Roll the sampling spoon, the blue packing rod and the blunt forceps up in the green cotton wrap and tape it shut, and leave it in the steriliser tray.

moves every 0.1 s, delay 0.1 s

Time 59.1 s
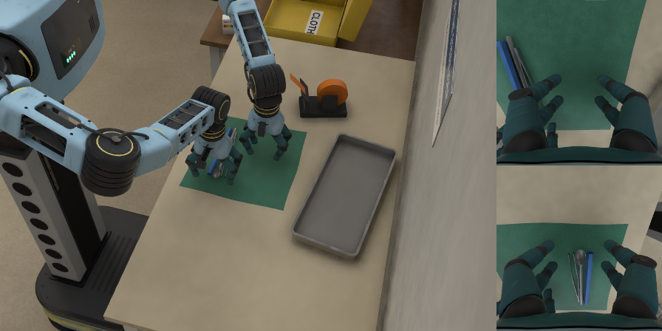C550 R478778475500600500404500527069t519457631i519542631m481543631r481457631e438696415 L508778494500600500596500473050t519533631i519467631m481467631r481533631e478699561

R499515500 L499516500
R498508499 L498507499
R497502493 L497502494
R495501486 L495501487
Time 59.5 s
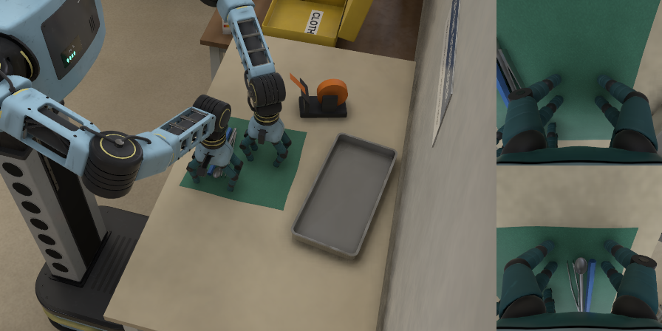C550 R478783475500600500404500527069t519457631i519542631m481543631r481457631e438699416 L508783494500600500596500473049t519533631i519467631m481467631r481533631e477702559

R493501480 L493501480
R493501477 L492501477
R492501476 L492501476
R492501476 L492501476
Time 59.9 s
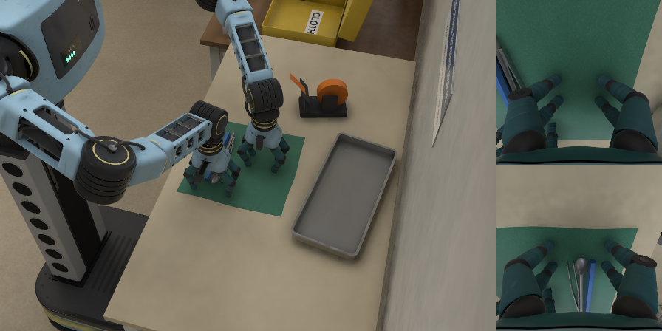C550 R476783470500600500404500527069t519457631i519543631m481543631r481457631e436699412 L507783488500600500596500473049t519533631i519467631m481467631r481533631e477702555

R492501476 L492501476
R492501477i500501500 L492501478
R494501483 L494501484
R496500490 L496500491
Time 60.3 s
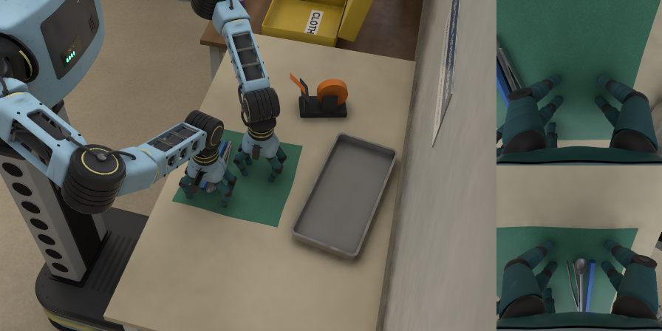C550 R474783463500600500404500527070t519457631i519543631m481543631r481457631e432698407 L505783481500600500596500473049t519533631i519467631m481467631r481533631e475703548

R498493495 L498493496
R499485498t500499500 L499485499
R499477500 L499478500
R499475501e500486496 L498475501
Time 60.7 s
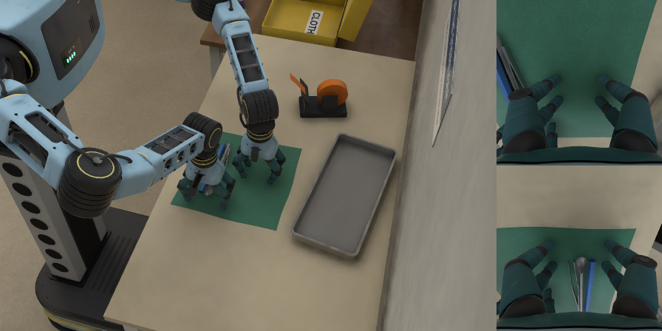C550 R474781461500600500404500527070t519457631i519543631m481543631r481457631e431697405 L504781479500600500596500473050t519533631i519467631m481467631r481533631e475702546

R498481501e501488498 L498481501
L498488501
hold
hold
